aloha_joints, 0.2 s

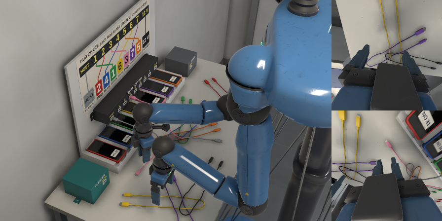R joints -37 22 79 0 -101 -17, 470 81 883, 0 0 -100, 81 -59 0, 26. L joints -3 -16 125 0 -109 3, 330 202 887, 0 0 -100, 0 -100 0, 94. Torso joints 737. Base. Camera -89 1055 2106, 33 -68 -66, -90 -44 1
[-0.056, -0.273, 2.174, -0.001, -1.899, 0.056, 1.00, -0.653, 0.387, 1.385, -0.003, -1.769, -0.292, 0.28, 0.737, 0.000, 0.000, 0.000]

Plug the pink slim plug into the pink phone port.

[-0.056, -0.271, 2.172, -0.001, -1.899, 0.055, 1.00, -0.687, 0.391, 1.304, -0.002, -1.693, -0.510, 0.28, 0.737, 0.000, 0.000, 0.000]
